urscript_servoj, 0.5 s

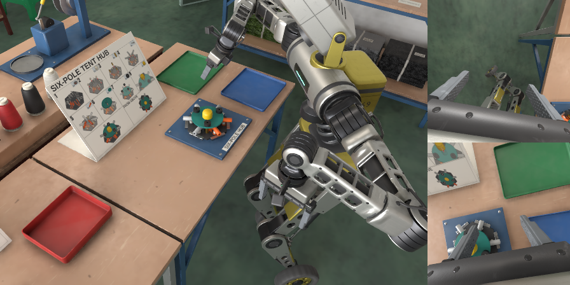R joints 92 79 -86 144 -108 99 103, 330 -311 175, 31 -26 -91, -64 -76 0, 80. L joints 139 95 -112 129 -76 113 -106, 271 377 240, 0 0 -100, 60 -80 0, 110. Torso joints 390. Base. Camera 558 859 997, -15 -68 -71, -98 18 4
servoj([1.6128, 1.3757, -1.5062, 2.5122, -1.8864, 1.7274, 1.7972]) # right
rq_move(70) # right
servoj([2.4271, 1.6651, -1.9627, 2.2458, -1.3252, 1.9730, -1.8480]) # left
rq_move(0) # left
set_torso([0.390])
set_base([0.000, 0.000, 0.0000])

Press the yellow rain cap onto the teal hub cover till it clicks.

halt
